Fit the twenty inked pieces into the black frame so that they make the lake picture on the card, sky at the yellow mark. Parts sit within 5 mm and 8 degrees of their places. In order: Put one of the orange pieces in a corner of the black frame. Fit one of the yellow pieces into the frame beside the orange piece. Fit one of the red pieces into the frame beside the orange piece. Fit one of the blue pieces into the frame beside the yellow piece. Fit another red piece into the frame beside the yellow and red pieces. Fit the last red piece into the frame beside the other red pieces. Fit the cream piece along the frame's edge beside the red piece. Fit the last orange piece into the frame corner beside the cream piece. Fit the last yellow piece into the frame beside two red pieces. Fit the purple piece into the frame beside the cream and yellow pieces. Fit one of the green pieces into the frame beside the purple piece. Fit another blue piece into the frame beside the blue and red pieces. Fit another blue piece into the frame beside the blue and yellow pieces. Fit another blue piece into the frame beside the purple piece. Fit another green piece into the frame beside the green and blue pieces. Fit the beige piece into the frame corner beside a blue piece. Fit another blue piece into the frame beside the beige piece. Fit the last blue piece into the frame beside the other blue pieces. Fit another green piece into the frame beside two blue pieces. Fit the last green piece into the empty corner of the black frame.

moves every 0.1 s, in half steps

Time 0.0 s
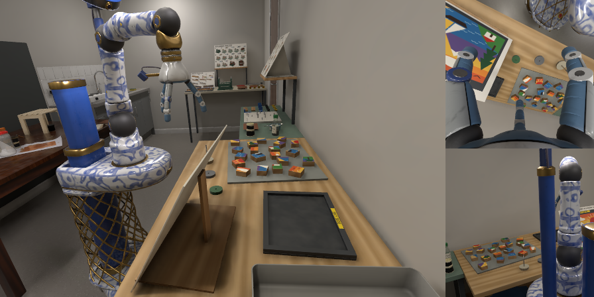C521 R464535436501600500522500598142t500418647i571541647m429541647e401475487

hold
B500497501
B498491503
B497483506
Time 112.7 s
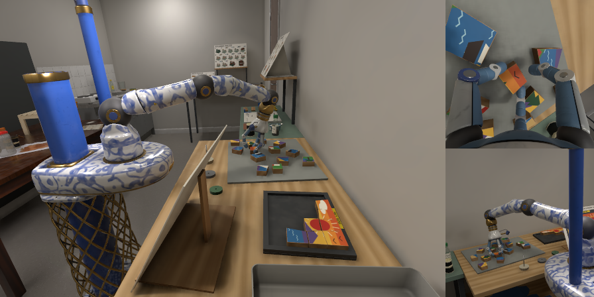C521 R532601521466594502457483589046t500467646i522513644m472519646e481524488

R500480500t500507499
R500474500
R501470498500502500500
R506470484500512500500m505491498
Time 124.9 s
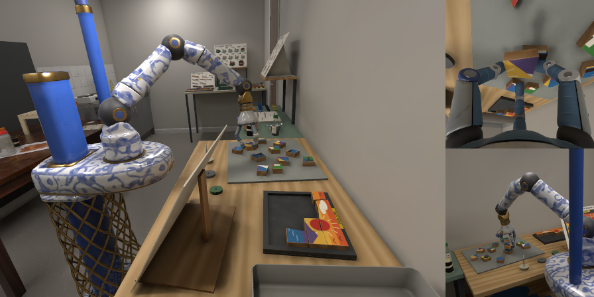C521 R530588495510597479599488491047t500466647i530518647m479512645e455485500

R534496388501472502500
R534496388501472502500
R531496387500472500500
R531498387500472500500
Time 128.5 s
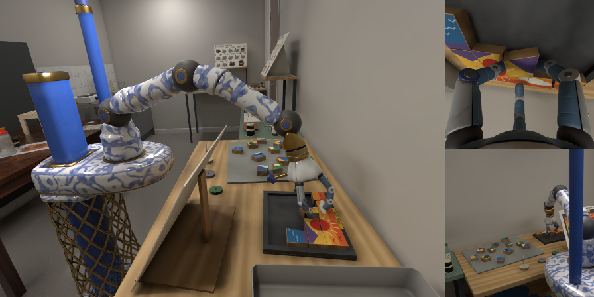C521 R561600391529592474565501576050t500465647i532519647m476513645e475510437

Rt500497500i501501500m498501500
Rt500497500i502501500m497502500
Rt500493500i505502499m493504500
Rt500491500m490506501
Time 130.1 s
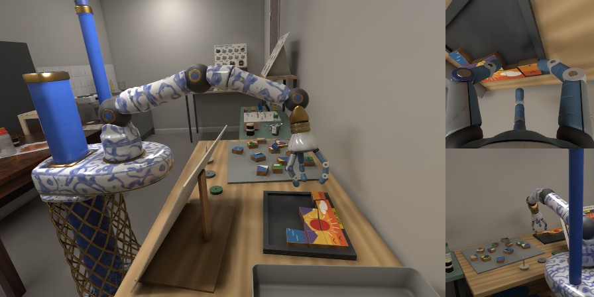C521 R563590417506594466593507537069t500457646i537521646m464521646e481514457

R477492607501566512500
R450494608503566512500
R440494607503566512500
R443494604505566511500
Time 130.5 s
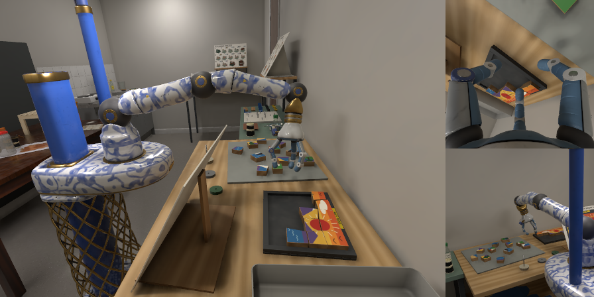C521 R553588441483594471598514488069t500457646i537521646m463521646e483520467

R460494599510566505500
R477496598512566499500
R487498598513566496500
R491496598516568497500
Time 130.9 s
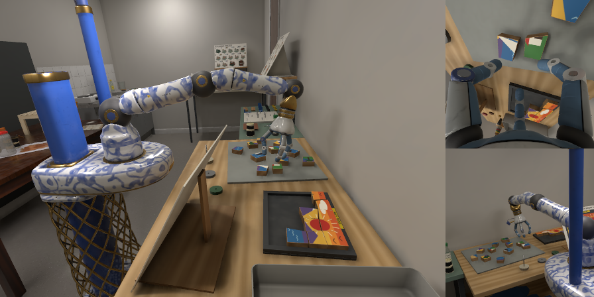C521 R548588464475596490581516443069t500457646i537521646m463521646e483520472

R493496598519568501500
R494498600520568503500
R496500599517568508500
R500500598517566510500
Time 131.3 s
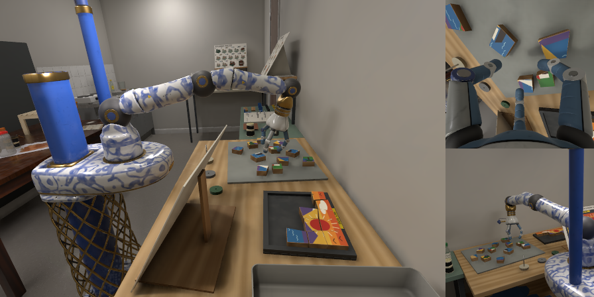C521 R546587487473595516542526413069t500457646i537521646m463521646e483520474

R508502598515564510500
R516502597515564508500
R534504601513566502500
R549504602512566497500
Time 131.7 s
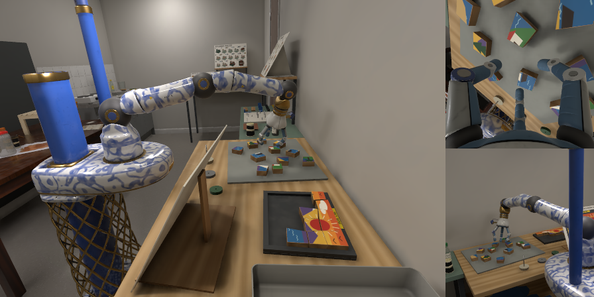C521 R552588509483592536496536407069t500457646i537521646m463521646e482522478

R559506603510568493500
R563508600509568489500
R564510592509568487500
R562510582507566488500
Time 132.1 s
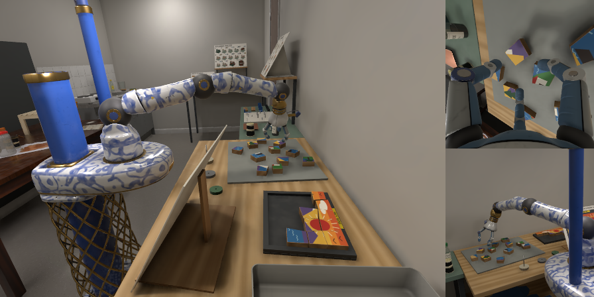C521 R566590531509589544454543422069t500457646i537521646m463521646e481523486

R549512567505556490500
R536512552504544491500
R520510532502528493500
R508508514501514496500
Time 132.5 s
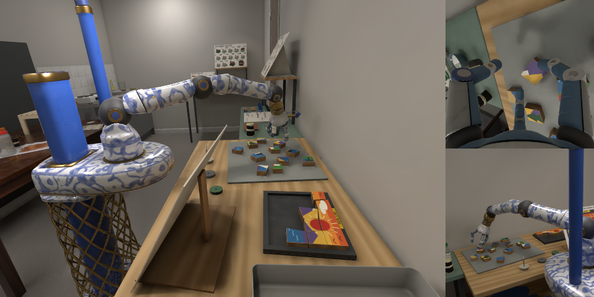C521 R572592541525588541437547439069t500457646i537521646m463521646e479525494

R503504503501506496500
hold
hold
hold
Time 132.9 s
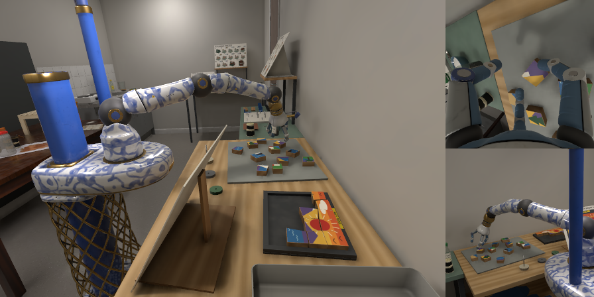C521 R572592541527587541436548440069t500457646i537521646m463521646e478523495

R498514499
R496528495
R499534496
R499532498500502500500t500502500i498499500m502499500
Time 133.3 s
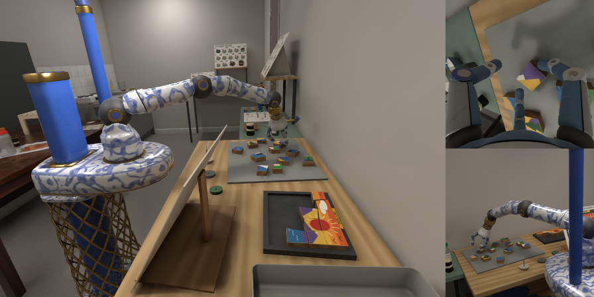C521 R572599540527587541436548440069t500457646i537521646m463521646e478525495

R499524498t500508500i493496500m507496500
R499516498t500501500i498499500m502499500
Rt500505499i494497499m507496499
Rt500503500i497499500m503499500
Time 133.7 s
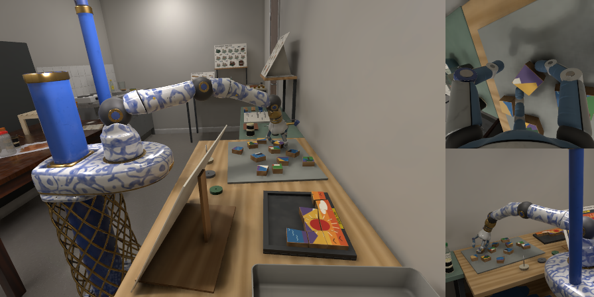C521 R572601540527587541436548440058t500463646i532518646m469518646e479526495

Ri497498500m504498500
Rt500504501i501501501m499501501
Rt500501500i498499500m503499499
Rt500503499i493497499m507496498
Rt500504498i491495498m509495497
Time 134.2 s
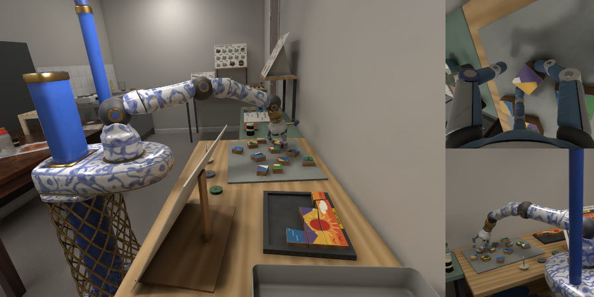C521 R572601540527587541436548440054t500467646i531518646m470517646e479526495

Rt500506499i490495498m510495498
Rt500504499
hold
Rt500496501i497502500m501503500
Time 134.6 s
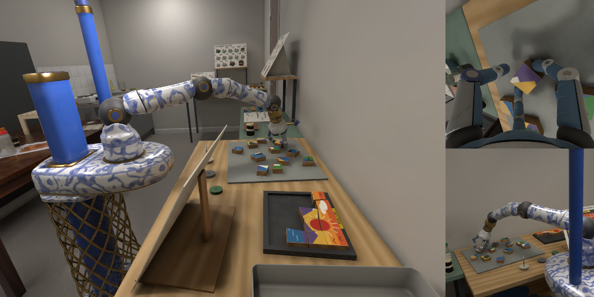C521 R572601540527587541436548440047t500472645i531515646m471514646e479526495

R498498501t500496502i496502500m502503501
R500492500m502503501
R500482500i495501500m504502500
R500476500
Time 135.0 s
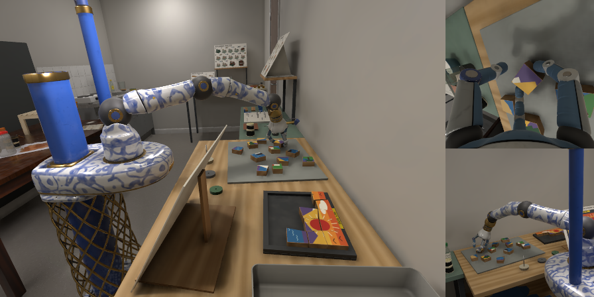C521 R572600540528587541436548440053t500468647i531517647m469517648e478525495

R499472498500498500500i494499499m505500499
R499472484500488500500m506499499
R496474466500474500500i493498498m506499498
R491478446500460500500m507498498
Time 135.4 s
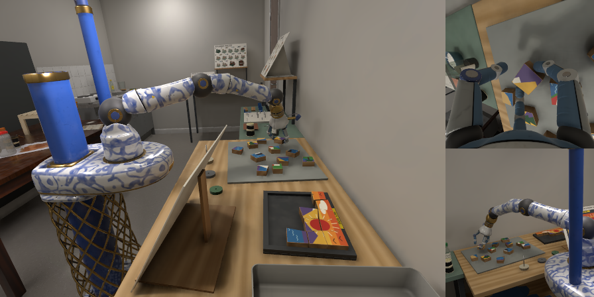C521 R571594536523587543442548434052t500468647i530518647m469518648e479523491

R480482433500448500500i493498498
R467486422501440502500m507498498
R455490417501438502500i492498498m508498498
R447492418501436502500
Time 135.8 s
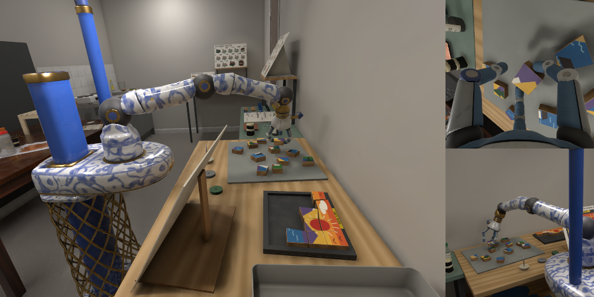C521 R564591520504588548475548416052t500468647i530517647m470517647e482523480

R443492421501436502500i491498498m509498498
R442492423501436502500
R443492425498436501500
R451494425497436497500i490498498m510498498e502500487
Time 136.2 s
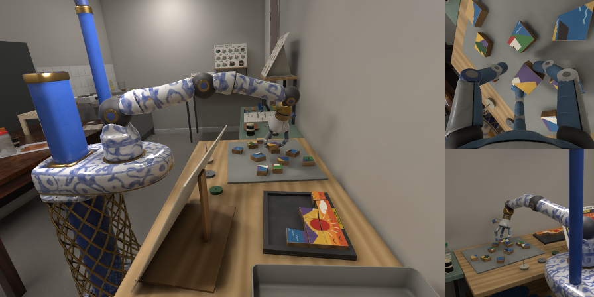C521 R552589503482588544518547413051t500468647i530517647m470517647e483521472

R462496428498438494500m510498497
R475498430497440490500i490498497
R487498427494440487500i489498497m511497497
R491498426492438486500
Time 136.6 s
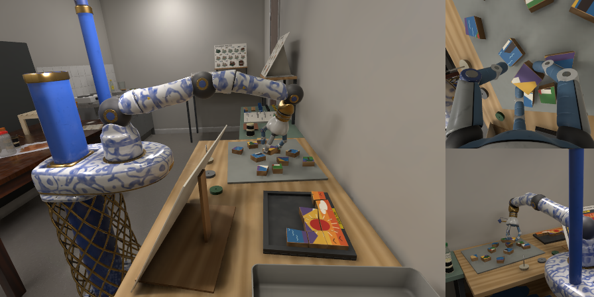C521 R546589486472591530558541430051t500468647i530516647m470516647e483521469

R491498428490436488500
R494498429491434490500i488498497m512498498
R497500426490434493500
R497500426488432495500m512498497
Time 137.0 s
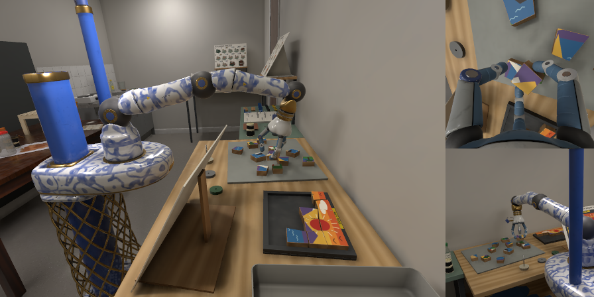C521 R545588469470595509588532465051t500468647i530516647m470516647e483520467

R498502428487432500500i487497497m513498497
R500502427488432503500m513499497
R503502426489432505500i486497496
R505502426490434507500m514499496
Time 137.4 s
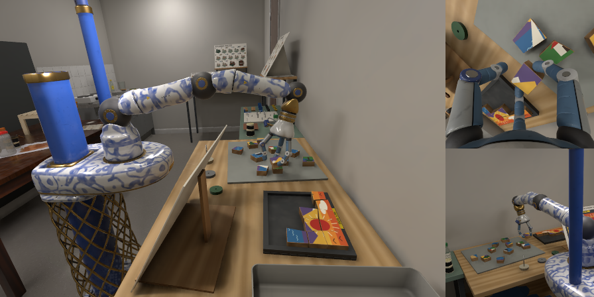C521 R545589452470594486594532510051t500468647i530516647m470516647e483521467

R503504426491436511500
R503506426494438514500
R508506427496440514500i485498496m514499496
R519508428497440511500m515499496
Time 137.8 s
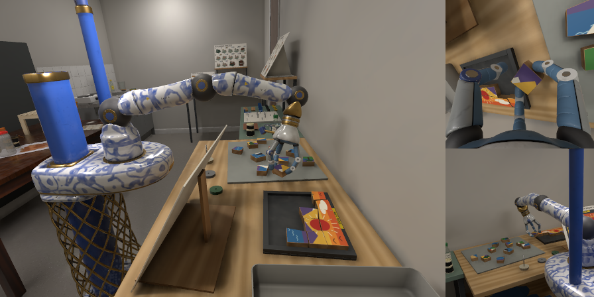C521 R546590436472591468576541550050t500468647i530516647m471516647e484522464

R529510429498438507500
R542510436499438502500i484498495
R548510444500438500500
R541512457499446498500
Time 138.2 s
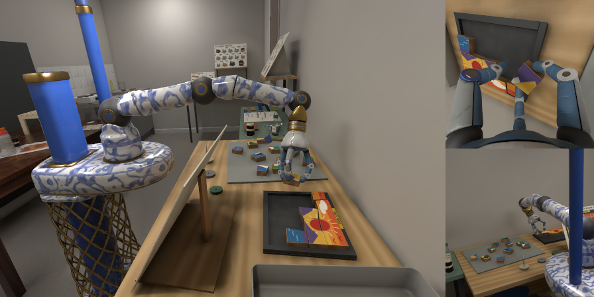C521 R555592421486590458544544578050t500468647i530516647m471516647e484525459

R528512469499458498500i483498495m516499496
R513510482499474498500
R504508493499486498500m516499495
R501504498m517499495
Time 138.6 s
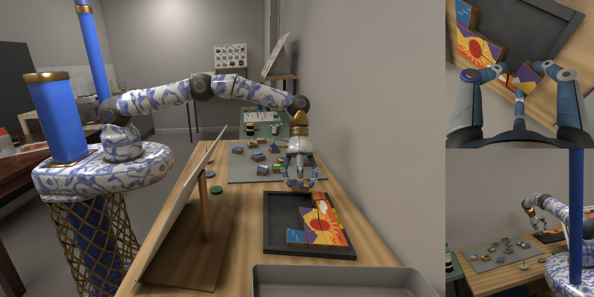C521 R558594416495589456526544586050t500468647i530516647m471516647e483521458

R500500500499498498500i482498495
hold
Rm517498495
hold
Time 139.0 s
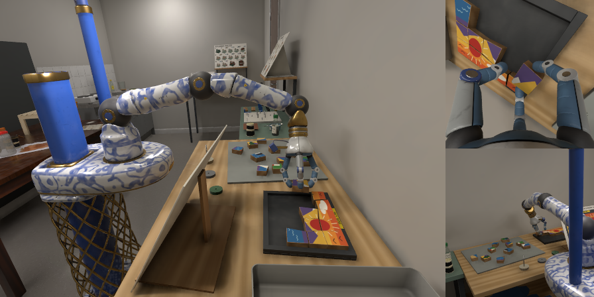C521 R558594416496589455526544586050t500468647i530516647m471517647e483520459

Ri481498494m518498495 B500499500
B500498500
B500497500
B500495500
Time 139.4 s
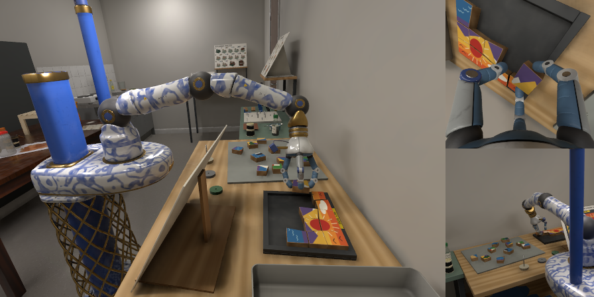C521 R558594415497589455526544586050t500468647i529516647m471517647e483520458

Ri480498494m519498494 B500494501
B500493501
B500492500
B500491500
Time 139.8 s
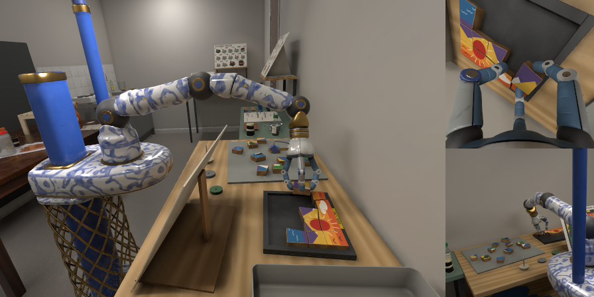C521 R558594412497589455526544586050t500468647i529516647m471517647e483520455

Ri479498494m520498494 B500490501
B500490501
Rm520497494 B500490500
Ri479497493 B500490500
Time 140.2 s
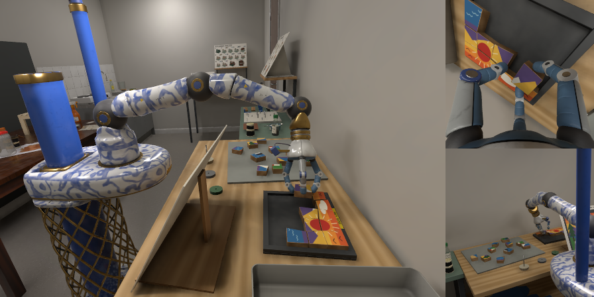C521 R558594408497589455525544586050t500468647i529517647m471516647e482520451

Rm521497494 B500490501
Ri478497493 B500491501
B500491501
Rm521497493 B500492500
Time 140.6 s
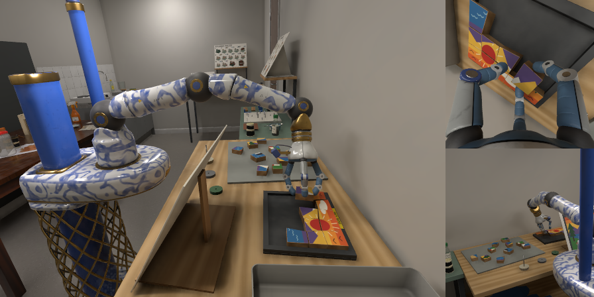C521 R558594404497589455525544586050t500468647i529517647m471517647e482520447

Rm522497493 B500493500
B500493501
Ri477496492 B500494501
B500496500
